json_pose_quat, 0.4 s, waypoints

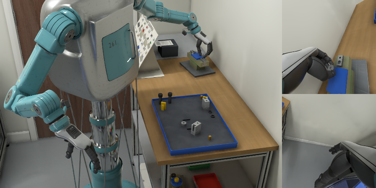R 287 -482 1093, 0 0 -100, 100 0 0, 96, tips 15 -12 123, 21 106 124, 4 106 125. L 211 741 957, 0 0 -100, -99 -14 0, 16, tips 15 -31 124, 24 -62 125, 6 -62 125. Base. Camera 910 -1150 1888, -44 73 -52, 86 51 -1
{"right": {"position": [0.287, -0.482, 1.093], "rotation": [0.000, 0.707, 0.707, 0.000], "gripper": 0.096, "thumb": [0.015, -0.012, 0.123], "index": [0.021, 0.106, 0.124], "middle": [0.004, 0.106, 0.125]}, "left": {"position": [0.211, 0.741, 0.957], "rotation": [0.001, 0.755, -0.655, 0.000], "gripper": 0.016, "thumb": [0.015, -0.031, 0.124], "index": [0.024, -0.062, 0.125], "middle": [0.006, -0.062, 0.125]}, "base": [0.000, 0.000, 0.000]}

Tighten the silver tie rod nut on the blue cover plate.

{"left": {"rotation": [0.001, 0.803, -0.596, 0.000], "thumb": [0.016, -0.030, 0.123], "index": [0.024, -0.063, 0.125], "middle": [0.006, -0.063, 0.125]}}
